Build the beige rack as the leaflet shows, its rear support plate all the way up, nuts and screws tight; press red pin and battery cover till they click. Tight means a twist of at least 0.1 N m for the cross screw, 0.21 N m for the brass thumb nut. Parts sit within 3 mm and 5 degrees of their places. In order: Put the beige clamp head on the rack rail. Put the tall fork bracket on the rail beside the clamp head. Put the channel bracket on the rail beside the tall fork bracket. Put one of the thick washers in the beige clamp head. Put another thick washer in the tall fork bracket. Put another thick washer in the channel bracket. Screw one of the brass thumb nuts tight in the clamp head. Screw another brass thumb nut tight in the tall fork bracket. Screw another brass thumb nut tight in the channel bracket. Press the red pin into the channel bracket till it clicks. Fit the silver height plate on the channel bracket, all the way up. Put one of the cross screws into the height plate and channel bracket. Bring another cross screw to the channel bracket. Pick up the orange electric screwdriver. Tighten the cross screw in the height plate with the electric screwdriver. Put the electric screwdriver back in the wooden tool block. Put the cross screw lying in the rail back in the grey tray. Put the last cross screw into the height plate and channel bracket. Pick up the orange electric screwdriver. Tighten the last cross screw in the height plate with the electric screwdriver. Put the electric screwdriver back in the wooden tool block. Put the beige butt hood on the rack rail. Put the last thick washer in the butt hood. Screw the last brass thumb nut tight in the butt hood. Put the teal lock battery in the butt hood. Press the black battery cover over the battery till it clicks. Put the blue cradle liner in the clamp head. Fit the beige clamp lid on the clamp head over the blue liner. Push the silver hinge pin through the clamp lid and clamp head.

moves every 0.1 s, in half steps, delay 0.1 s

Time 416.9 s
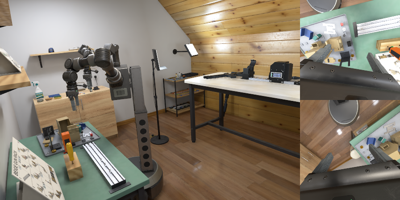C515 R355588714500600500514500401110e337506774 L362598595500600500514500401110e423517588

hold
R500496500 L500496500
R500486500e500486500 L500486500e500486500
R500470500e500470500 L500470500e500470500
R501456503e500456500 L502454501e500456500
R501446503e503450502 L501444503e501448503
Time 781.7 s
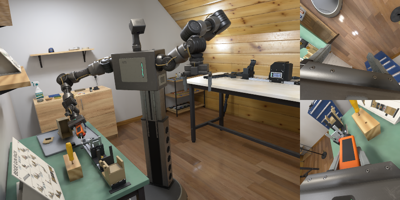C515 R375634563544555429411540476042e324559660 L555564506500600500589500454110e595483551

R496456456546544455500e495472455
R496458456545546457500e495468455
R496458456544548459500
R495456455544550459500
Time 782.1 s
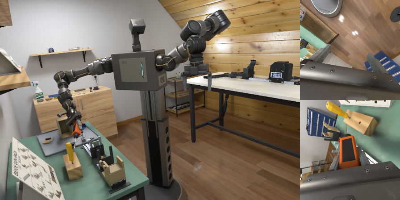C515 R374626554541563434426565517042e323554652 L554564506500600500589500454110e595483551

R495456455544550459500
R495456455543552460500
R495456455542554462500
R496456456541556464500
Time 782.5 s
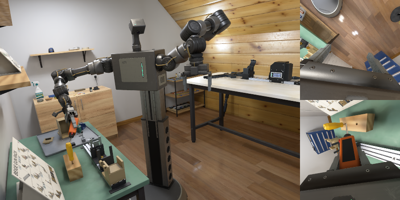C515 R373618545538571441458570557042e323549642 L554564506500600500589500454110e595483551

R496456456540556466500e510464441
R496458456540556466500e513462440
R496464456539558467500
R496470456538560469500
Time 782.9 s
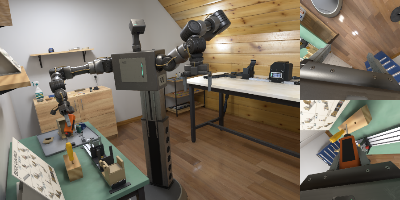C515 R372610537534578447500556583042e325542631 L555564506500600500589500454110e595483551

R495482457537562471500
R494490456537564471500
R494504456535564472500
R496510456533562476500
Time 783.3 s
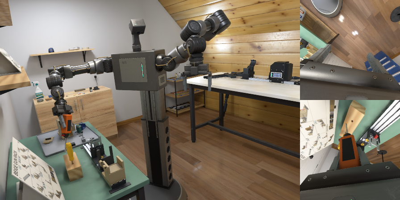C515 R371607528530584454544530584042e329539619 L555564506500600500589500454110e595483552

R498518461531558479500
R497518466528552482500
R497516475520542486500
R497510482514530492500
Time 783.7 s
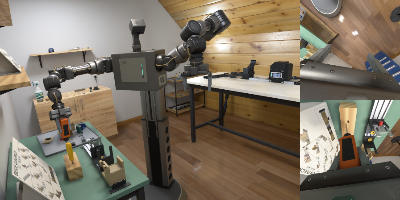C515 R371611520526588462575506565042e336540607 L555564506500600500589500454110e595483552

R498504492508518495500
hold
hold
R500496500
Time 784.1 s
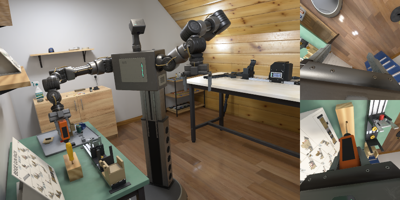C515 R370612519525590463582500557042e339541603 L555564506500600500589500454110e595483552

hold
R502502501
R504514505499500502500e498500499
R506524506
R502524504
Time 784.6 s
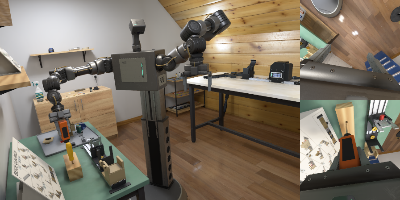C515 R371613519525590463582501557042e339542603 L555564506500600500589500454110e595483551

R501516503
R500508500
hold
hold
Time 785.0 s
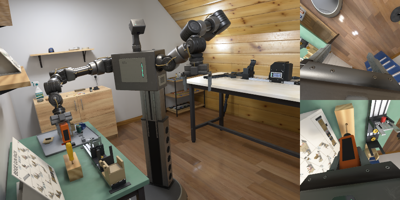C515 R371617519524590463582501557042e339543603 L554564506500600500589500454110e595483552

hold
R499512502
R499528502
R499548502
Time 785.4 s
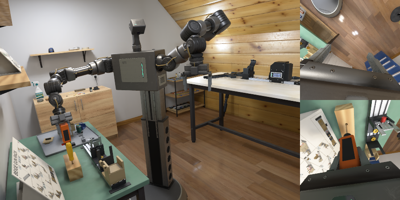C515 R371618519524590463582501557042e339543603 L555564506500600500589500454110e595483552

R500550500
R500544500
R502538501
R501526503
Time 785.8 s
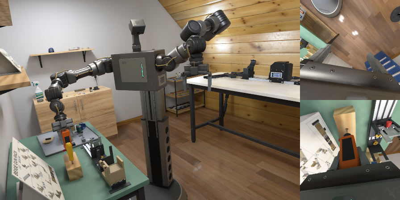C515 R371628519525590463582501557042e340549603 L554564506500600500589500454110e595483552

R500518500
R500508500
hold
hold
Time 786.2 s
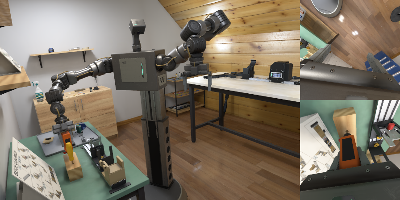C515 R371631519524590463582501557042e341552602 L555564506500600500589500454110e595483552

hold
R499500502
R499498502
hold
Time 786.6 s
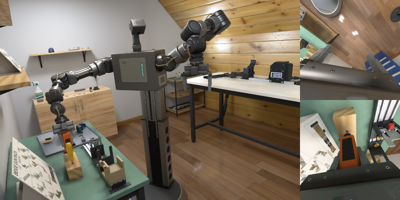C515 R371631519524590463582501557042e340552603 L555564506500600500589500454110e595483552

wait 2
R500498500500500500540
R500498500500500500540
R500498500500500500540
R502498501500500500540
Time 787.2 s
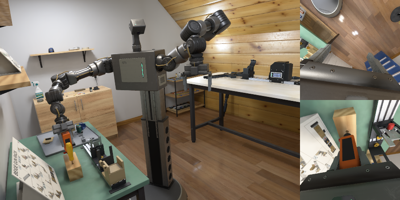C515 R371631519524590463582501557046e340552603 L555564506500600500589500454110e595483552

R502500501500500500540
R500500500500500500530
hold
hold
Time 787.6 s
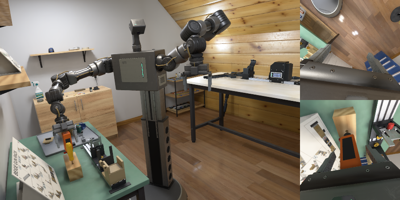C515 R371630519524589463582501557099e340552603 L555564506500600500589500454110e595483552

R498496508
R491486518
R484474530
R479464539
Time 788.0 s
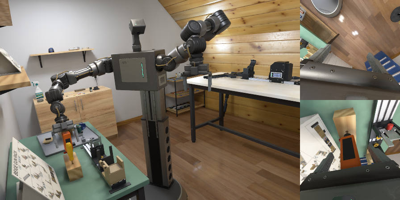C515 R371629520524590463582501557105e339551604 L555564506500600500589500454110e595483552

R476460544
R475456545
R469464551502496504500
R460476558508494507500e476466539
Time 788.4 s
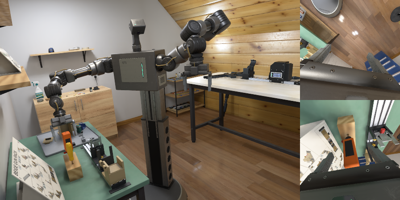C515 R366622528524589462582502557105e334547612 L555564506500600500589500454110e595483552

R447490571512488512500
R438502579514486516500
R432510585516484517500
R435514580516484517500
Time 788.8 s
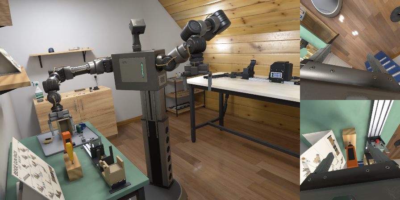C515 R357619541520593469578504562105e329541620 L555564506500600500589500454110e595483551

R445514567513486513500
R456514553510490511500
R473510533508494507500
R487506518
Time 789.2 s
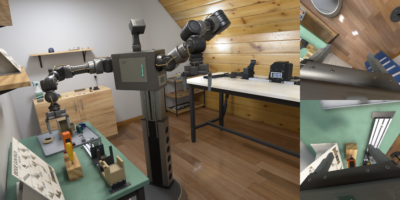C515 R346622554514597479572505569105e326540627 L554564506500600500589500454110e595483551

R498502503502498501500
R500500500
hold
B500500499
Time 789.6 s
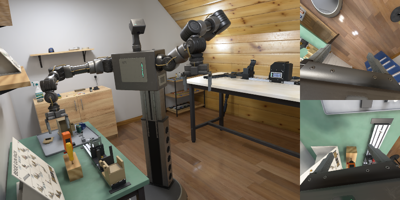C515 R344623557513597481570505571105e326540628 L555564506500600500589500454110e595483551

B500500491
B500500475
R498500503 L497500501 B500500457
L493498500 B500500442
